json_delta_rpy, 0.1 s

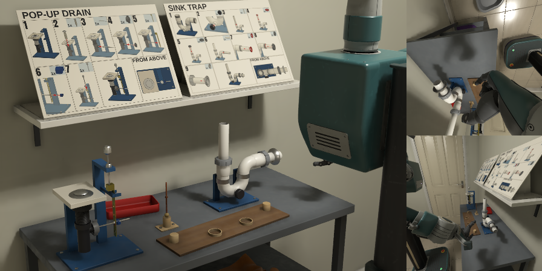R 455 -385 188, 75 65 -13, -18 2 -98, 54, tips 15 0 124, 15 94 125, 7 44 74, -10 40 66, -21 39 59. Base. Camera -657 998 757, 74 -61 -29, -64 -77 0

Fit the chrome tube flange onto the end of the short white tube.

{"done": true}
